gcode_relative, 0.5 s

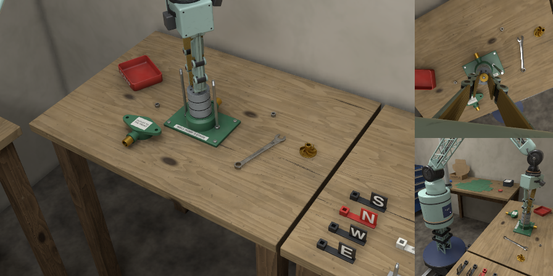R 860 10 153, 0 -1 -100, -55 -84 1, 26. Camera -50 -753 997, 58 48 -66, 58 -81 -8

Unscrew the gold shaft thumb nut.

G91 G1 X0.0 Y0.1 Z0.0 A0.0 B0.0 C18.2 S40.8
